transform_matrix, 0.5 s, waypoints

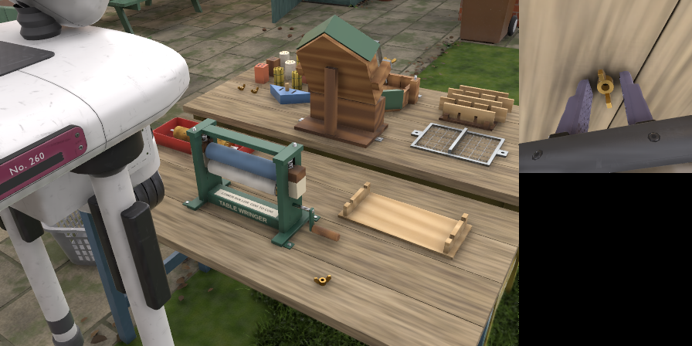R 614 403 795, 0 0 -100, 85 53 0, 32. Base. Camera -217 -623 1636, 69 49 -53, 55 -83 -6
matrix: -0.534 0.846 -0.001 0.614 0.846 0.534 0.003 0.403 0.003 0.000 -1.000 0.795; gripper: 0.032
base: 0.000 0.000 0.000

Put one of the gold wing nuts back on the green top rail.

matrix: -0.534 0.845 -0.002 0.614 0.845 0.534 0.003 0.403 0.003 0.000 -1.000 0.795; gripper: 0.000
